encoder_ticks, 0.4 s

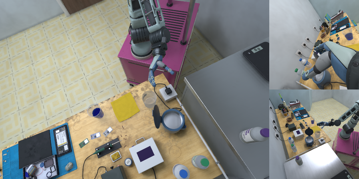R joints -29 -13 13 141 54 -34 51, 666 210 305, 62 76 -18, 75 -64 -13, 81, tips 13 -9 103, 18 88 104, 3 89 105, -11 89 102, -23 86 87. Camera 994 288 959, -33 -26 -91, -35 93 -14
1715,1900,2200,3650,2665,1656,2633,81,13,-9,103,18,88,104,3,89,105,-11,89,102,-23,86,87

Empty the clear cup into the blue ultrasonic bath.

1781,1941,2192,3651,2819,1603,2534,81,13,-9,103,18,88,104,3,89,105,-11,89,102,-24,87,87
